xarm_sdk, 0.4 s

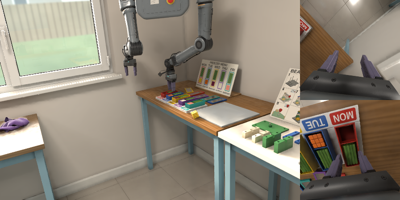R 257 29 866, 0 0 -100, 78 63 0, 47. L 285 360 994, 0 0 -100, 18 98 0, 66. Base. Camera -1653 -278 1400, 92 24 -30, 22 -97 -9
right.set_servo_cartesian([256.9, 29.1, 866.1, 179.9, 0.1, 128.8])
right.set_gripper_position(427)
left.set_servo_cartesian([285.5, 360.3, 993.7, 179.9, 0.1, 169.8])
left.set_gripper_position(600)
base.move(0.0, 0.0, 0.0)

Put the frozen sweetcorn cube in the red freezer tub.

right.set_servo_cartesian([179.0, -2.5, 887.5, 181.0, 3.3, 125.1])
right.set_gripper_position(490)
left.set_servo_cartesian([284.9, 359.8, 993.5, 179.9, 0.1, 169.8])
base.move(0.0, -0.1, 0.0)
